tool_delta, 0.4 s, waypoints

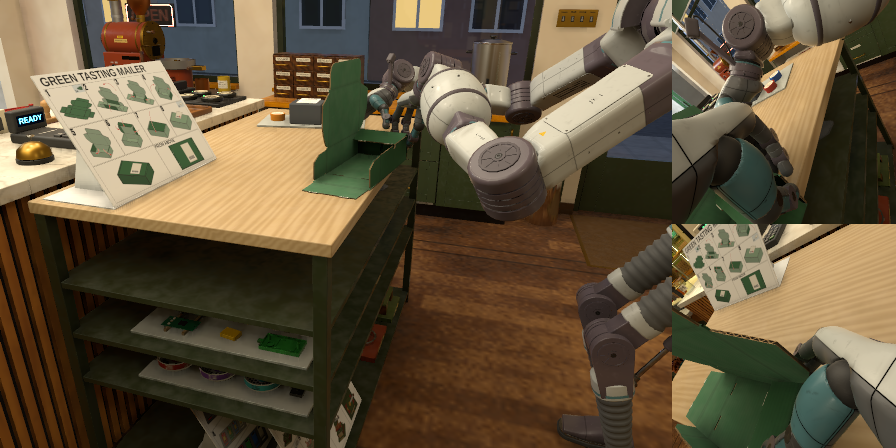R 99 300 1426, 7 47 -88, -93 35 12, 81, tips 21 8 153, 30 108 155, 6 110 154. L 203 320 1394, -14 98 13, 34 17 -92, 17, tips 26 -41 151, 30 -71 151, 7 -85 154. Base. Camera 1240, 0 39 92, 100 -1 0

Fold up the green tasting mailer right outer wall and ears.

R499499500501500500497t499499500i500500500m500491500 L497500500500500499486t496499500i500497502m500509499 B500500500
